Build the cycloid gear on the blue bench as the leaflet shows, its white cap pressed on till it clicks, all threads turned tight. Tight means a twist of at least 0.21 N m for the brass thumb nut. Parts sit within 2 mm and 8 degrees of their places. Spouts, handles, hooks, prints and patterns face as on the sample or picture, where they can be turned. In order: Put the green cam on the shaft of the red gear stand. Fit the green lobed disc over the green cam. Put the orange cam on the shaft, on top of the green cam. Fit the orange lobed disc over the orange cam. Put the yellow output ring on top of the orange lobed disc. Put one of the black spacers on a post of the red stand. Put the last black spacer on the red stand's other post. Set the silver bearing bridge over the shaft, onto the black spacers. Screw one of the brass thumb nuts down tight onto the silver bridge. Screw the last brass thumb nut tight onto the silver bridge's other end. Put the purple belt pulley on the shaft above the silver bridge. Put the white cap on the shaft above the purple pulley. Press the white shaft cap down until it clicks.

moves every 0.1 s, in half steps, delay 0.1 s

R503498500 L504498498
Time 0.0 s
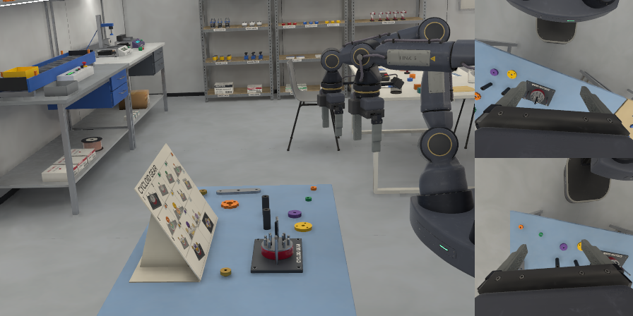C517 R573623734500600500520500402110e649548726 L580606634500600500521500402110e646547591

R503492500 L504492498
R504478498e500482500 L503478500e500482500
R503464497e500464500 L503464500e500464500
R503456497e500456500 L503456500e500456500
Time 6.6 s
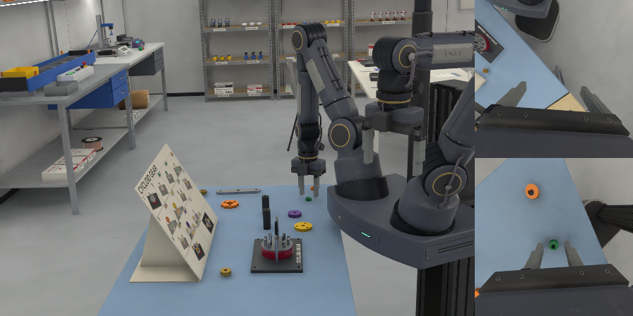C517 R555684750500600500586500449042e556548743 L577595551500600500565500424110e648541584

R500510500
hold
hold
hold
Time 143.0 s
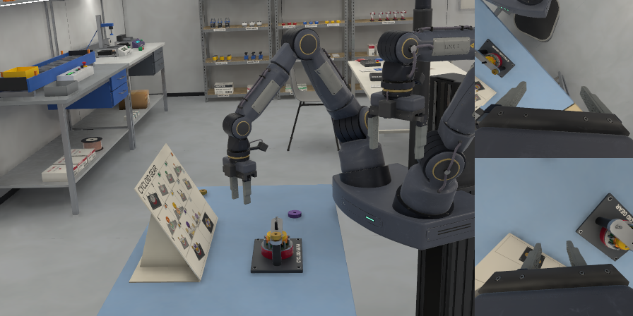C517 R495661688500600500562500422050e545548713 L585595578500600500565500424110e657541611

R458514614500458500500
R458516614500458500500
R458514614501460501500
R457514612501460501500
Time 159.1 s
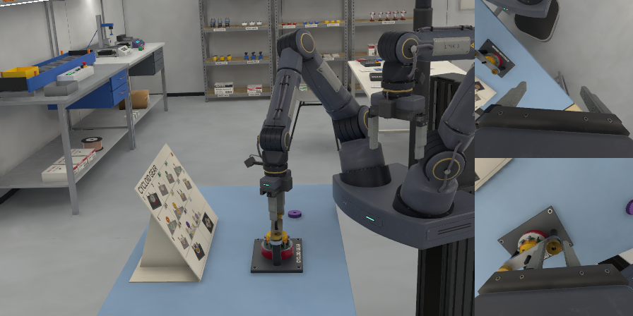C517 R522665660500600500551500586035e542550711 L585595578500600500565500424110e657541611

R501500501500390500500
R503500503500390500500e477516519
R500498503499402499500
R500498503499424499500
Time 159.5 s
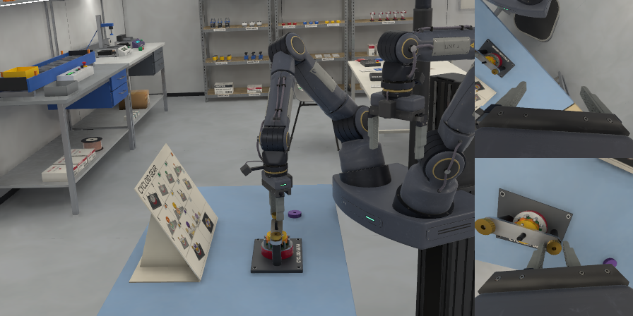C517 R522665660500600500459500591035e536554716 L585595578500600500565500424110e657541611

R500500503500450500482
R501500501500478500500
hold
hold
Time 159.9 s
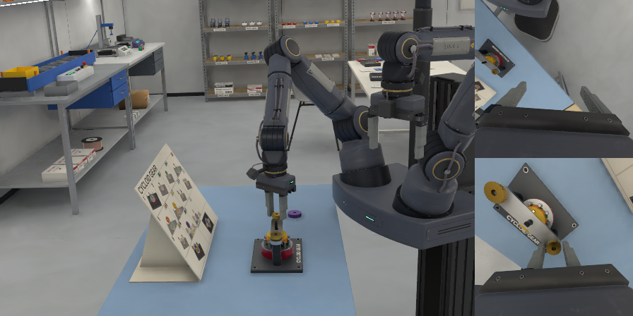C517 R522665660500600500427500568035e534556719 L585595578500600500565500424110e657541611

hold
hold
R503498503500514500500
R503498503500536500500
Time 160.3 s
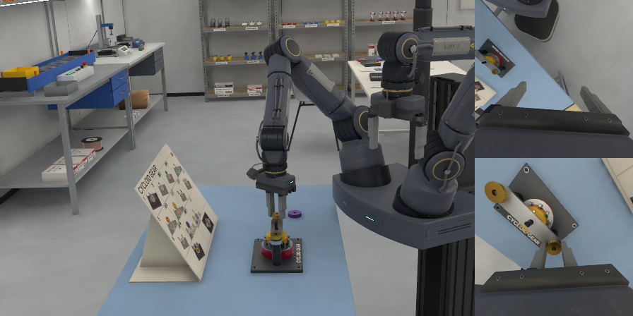C517 R522665660500600500428500569028e534556719 L585595578500600500565500424110e657541611

R503498503500562500500
R503498503500590500500
R503498503500608500500
R501498501500614500500
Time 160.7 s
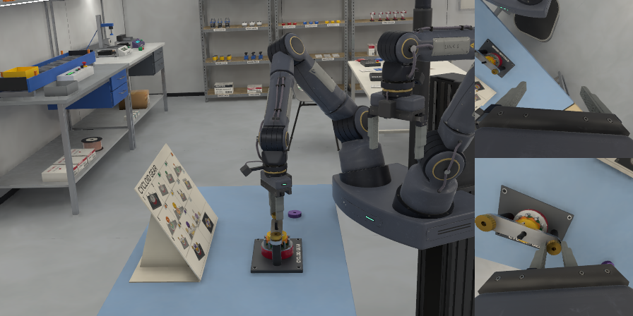C517 R522665660500600500463500593028e536554716 L585595578500600500565500424110e657541611

R501498501500614500500e531482469
R501498501500612500500
R501498501500612500500
R501498501500612500500
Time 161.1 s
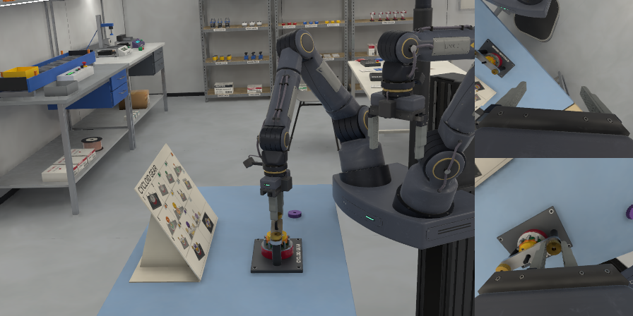C517 R522665660500600500554500584028e543550711 L585595578500600500565500424110e657541611

R501498501500614500500
R501498501500612500500
R501498501500612500500
R501498501500610500500
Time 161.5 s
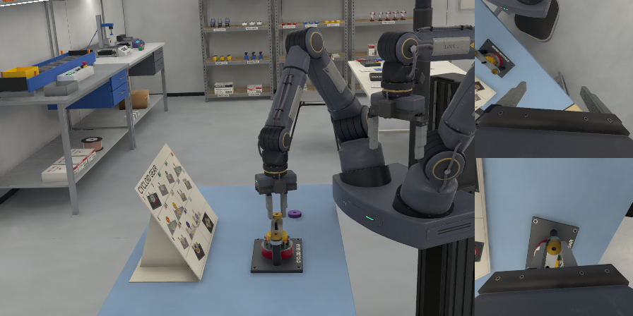C517 R522665660500600500599500515028e549548705 L585595578500600500565500424110e657541611

R501498501500614500500e537496463
R501498501500612500500
R501498501500612500500
R501498501500612500500
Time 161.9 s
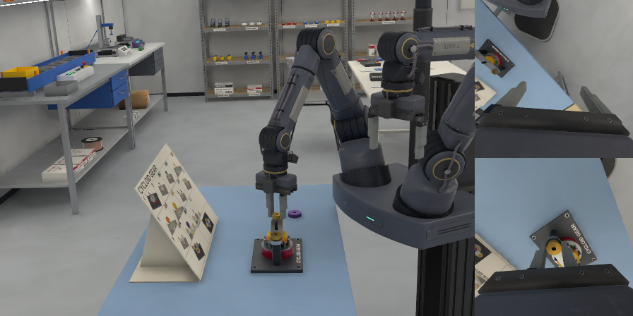C517 R522665660500600500576500435028e556547698 L585595578500600500565500424110e656541611

R501498501500612500500
R500498503500610500500
R500498503500614500500
R500498503500614500500
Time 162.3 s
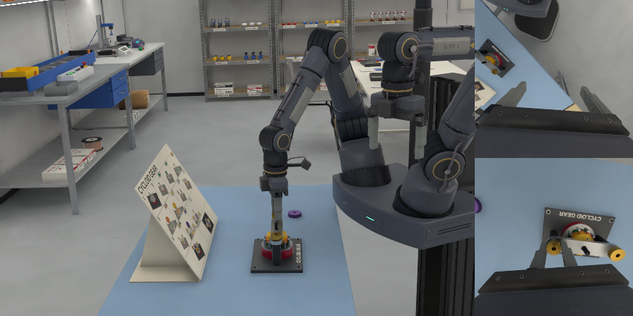C517 R522665660500600500503500400028e563547691 L585595578500600500565500424110e656541611

R500498503500614500500e538514459
R500498503500610500500
R500498503500610500500
R500498503500612500500
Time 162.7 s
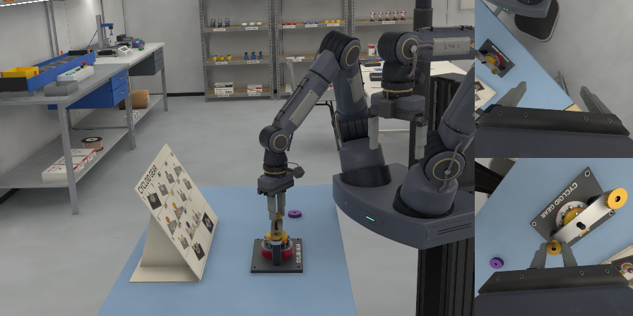C517 R522665660500600500427500432028e571550682 L585595578500600500565500424110e656541611

R500498503500602500500
R500498503500578500500
R500498503500550500500
hold
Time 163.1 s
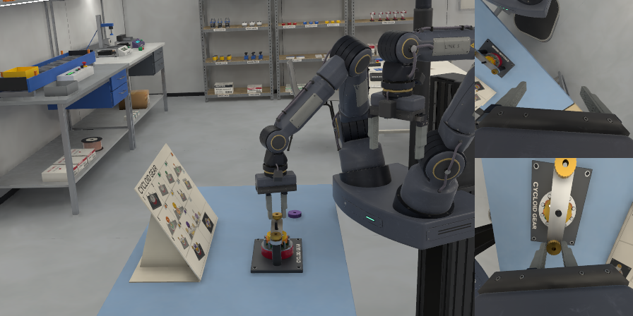C517 R522665660500600500400500492028e577554676 L585595578500600500565500424110e656541611

R500498503500504500500
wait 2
R500498503500498500510
R500498503500498500507
hold
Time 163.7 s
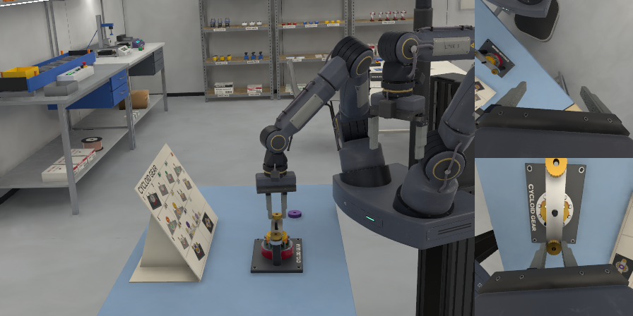C517 R522665660500600500400500497028e578554675 L585595578500600500565500424110e656541611

hold
hold
hold
R503500503500488500500
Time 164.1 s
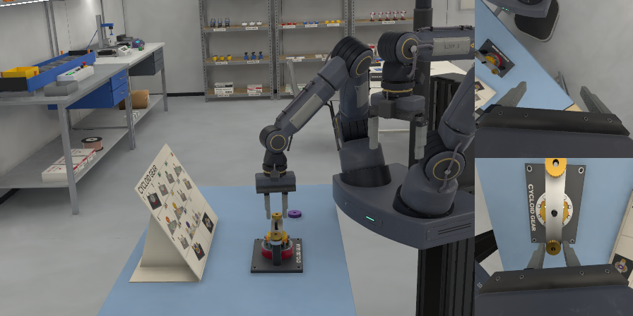C517 R522665660500600500400500497035e578554675 L585595578500600500565500424110e656541611

R503500503500466500500
R502498504500436500500e487490518
R502498504500408500500
R500498503500394500500
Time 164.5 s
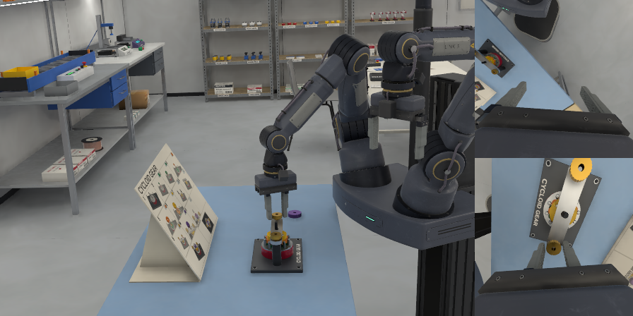C517 R522665660500600500407500462035e576553677 L585596578500600500565500424110e656541611

R500500503500390500500
R501500501500386500500
R503498503500388500500
R503498503500388500500
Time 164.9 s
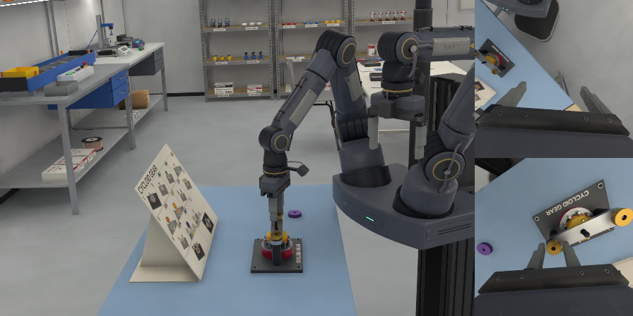C517 R522665660500600501456501410035e569549685 L585595578500600500565500424110e656541611

R500498503499390499500
R500498503499388499500
R500498503500390500500
R503500503500386500500e471498528
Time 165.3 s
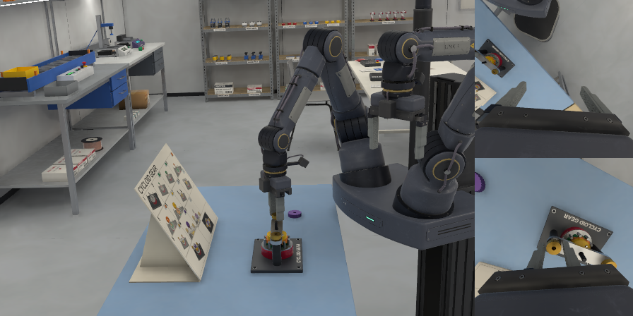C517 R522665660500600500537500407035e561547693 L585595578500600500565500424110e656541611

R501500501500390500500
R501498501500390500500
R500498503500388500500
R502500504500390500500
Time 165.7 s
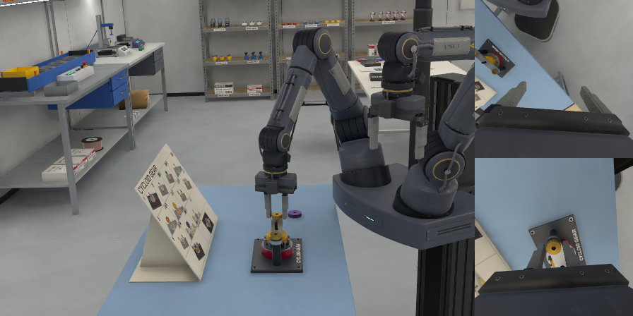C517 R522665660500600500597500477035e554547700 L585595578500600500565500424110e657541611

R503500503500388500500
R501498501499388499500
R501498501499390499500
R500500503500388500500
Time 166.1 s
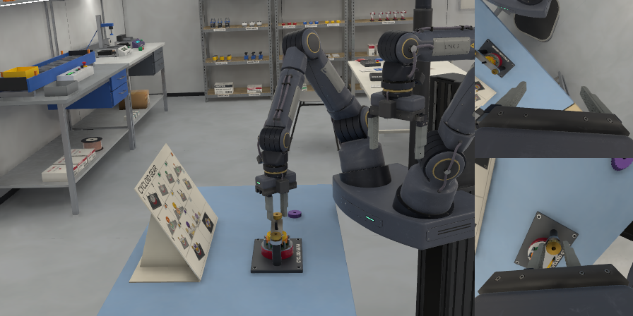C517 R522665660500600500582500558035e547549707 L585595578500600500565500424110e657541611

R500500503500386500500e475510521
R501498501500388500500
R501498501500386500500
R503500503499390499500
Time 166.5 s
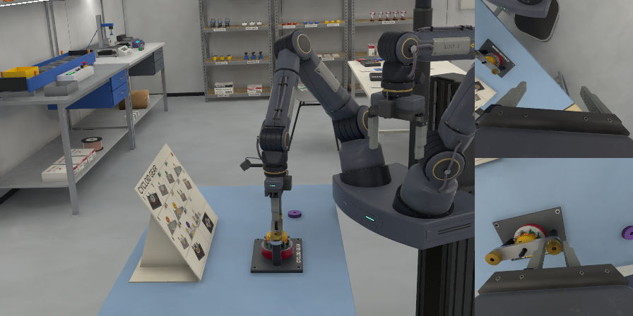C517 R522665660500600500521500598035e541551712 L585595578500600500565500424110e657541611

R501500501499390499500
R501500501499402501500
R501498501499422501500
R503498503500450500482
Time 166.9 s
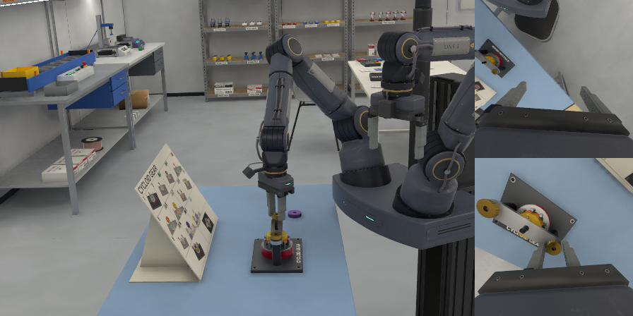C517 R522665660500600500438500579035e535555717 L585595578500600500565500424110e657541611

R500498503500480500500
hold
hold
R501500501500500500500
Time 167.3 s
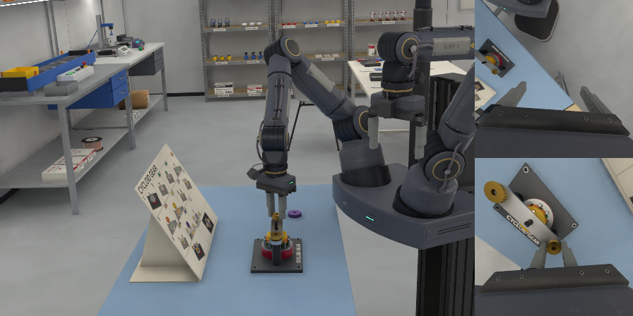C517 R522665660500600500427500568029e534556719 L585595578500600500565500424110e657541611

hold
R501500501500512500500
R501500501500536500500
R501500501500564500500
R501500501500590500500
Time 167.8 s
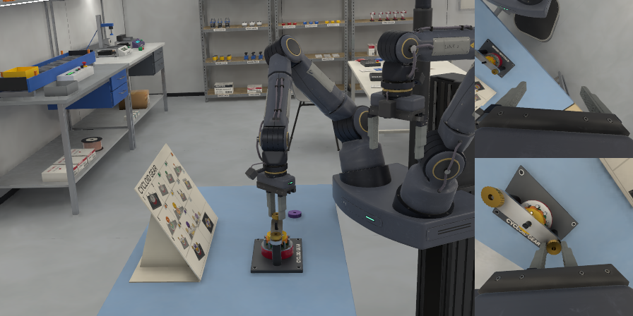C517 R522665660500600500432500573028e534555718 L585595578500600500565500424110e656541611

R501500501500608500500
R501500501500614500500e530482473
R501500501500610500500
R501500501500614500500
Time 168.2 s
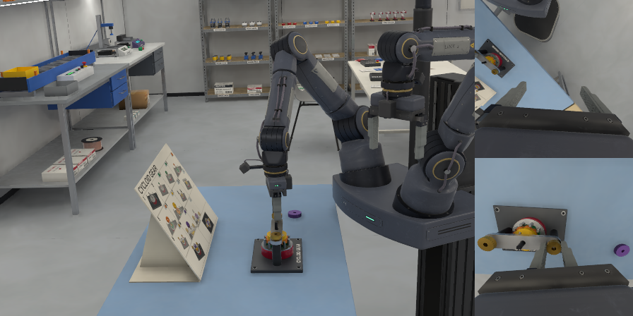C517 R522665660500600500505500600028e539552714 L585595578500600500565500424110e656541611

R501500501500612500500
R501500501500614500500
R501500501500614500500
R501500501500614500500e534490466
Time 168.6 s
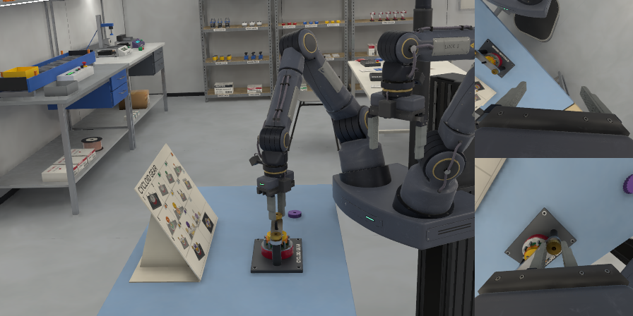C517 R522665660500600500578500563028e545549708 L585595578500600500565500424110e656541611

R500500503500612500500
R500500503500612500500
R500500503500614500500
R501500501500612500500
